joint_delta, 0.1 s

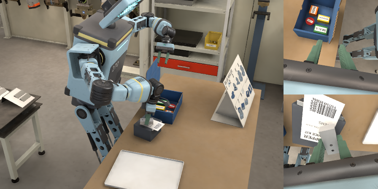R joints 109 59 -107 118 -87 86 40, 370 -292 113, -17 -6 -98, 32 -95 0, 30. L joints 83 82 -68 134 119 -58 -48, 315 209 226, 1 -71 -71, -100 1 -1, 40. Torso joints 488. Base. Camera 796 -1691 1148, -27 82 -51, 95 31 0

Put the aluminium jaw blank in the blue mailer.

R489406516504521475665471 L500501500501501500500500 B500500500
